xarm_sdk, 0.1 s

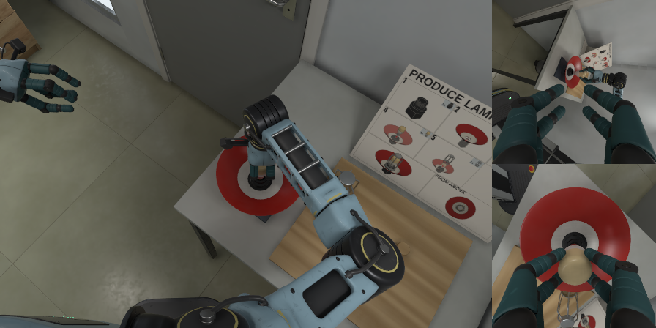R 465 -318 164, 0 1 -100, 100 -2 0, 24, tips 19 -19 131, 19 22 131, -19 22 131, -19 -19 131. L 559 80 335, -5 -86 -51, -1 -51 86, 26, tips 18 21 131, 19 -21 131, -19 -21 131, -19 21 131. Base. Camera 113 -276 981, 40 -1 -92, -3 -100 -1
right.set_servo_cartesian([465.1, -318.2, 164.0, 179.8, -0.4, 88.8])
right.set_gripper_position(186)
right.move_thumb(19.3, -18.7, 130.6)
right.move_index(18.6, 21.9, 130.8)
right.move_middle(-18.6, 21.9, 130.9)
right.move_ring(-18.6, -19.4, 130.5)
left.set_servo_cartesian([559.4, 79.6, 334.9, 120.7, 0.8, -2.9])
left.set_gripper_position(198)
left.move_thumb(18.5, 21.1, 130.7)
left.move_index(18.6, -21.1, 130.9)
left.move_middle(-18.6, -20.9, 131.0)
left.move_ring(-18.6, 21.1, 130.8)
base.move(0.0, 0.0, 0.0)

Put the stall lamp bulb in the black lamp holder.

right.set_servo_cartesian([465.6, -318.4, 162.8, 179.7, -0.3, 88.8])
right.set_gripper_position(75)
right.move_thumb(18.9, -8.7, 127.3)
right.move_index(18.6, 5.7, 125.3)
right.move_middle(-18.6, 5.9, 125.5)
right.move_ring(-18.6, -4.4, 125.5)
left.set_servo_cartesian([559.5, 79.7, 334.8, 120.6, 0.8, -2.9])
left.set_gripper_position(194)
left.move_thumb(18.5, 21.0, 130.8)
left.move_index(18.6, -20.6, 131.0)
left.move_middle(-18.6, -20.6, 131.3)
left.move_ring(-18.6, 21.0, 130.7)
base.move(0.0, 0.1, 0.0)
